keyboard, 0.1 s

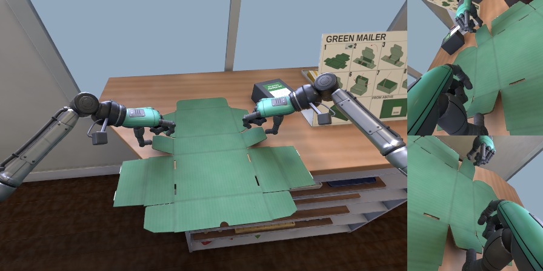R 172 433 430, -22 98 5, -97 -22 14, 29, tips 16 16 107, 16 77 107, 6 43 74, -10 40 66, -21 39 60. L -133 433 392, 22 97 9, -90 24 -35, 29, tips 16 -16 107, 16 -77 107, 6 -43 74, -10 -40 66, -21 -39 60. Base. Head 0 42. Camera 475, 0 73 69, 100 0 0

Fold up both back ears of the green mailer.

R> a5 r8 s1 i1 j4 x3 L> d6 r8 i1 l4 x3
